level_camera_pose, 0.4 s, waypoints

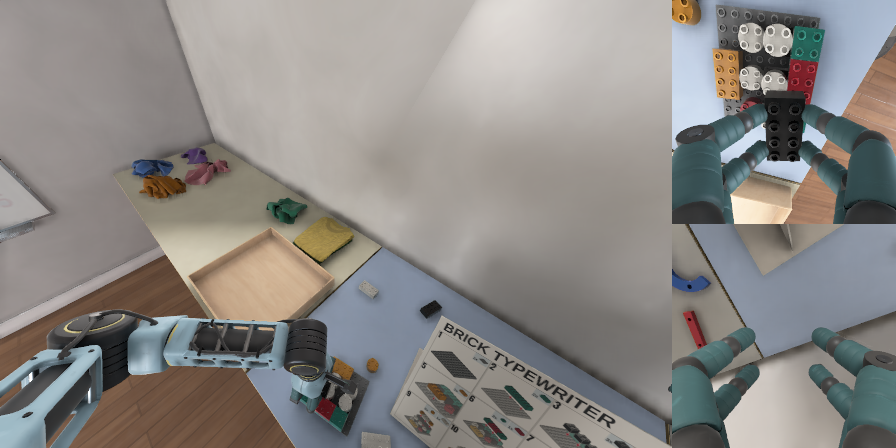R 615 478 87, 0 100 0, -41 0 91, 46, tips 19 -31 131, 19 31 131, -19 31 131, -19 -31 131. L -48 625 154, 0 100 2, -42 1 -91, 24, tips 19 21 129, 19 -20 130, -19 -20 130, -19 20 130. Base. Camera 738, 0 67 74, 100 0 0
R654619272500600500459500591046t500500500i500500500m500500500r500500500 L488656288500600502458501409024t500500500i500500500m500500500r500500500 B500500500

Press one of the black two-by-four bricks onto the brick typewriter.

L498660278500600502452502412010t500473487i500542472m500543471r500457472
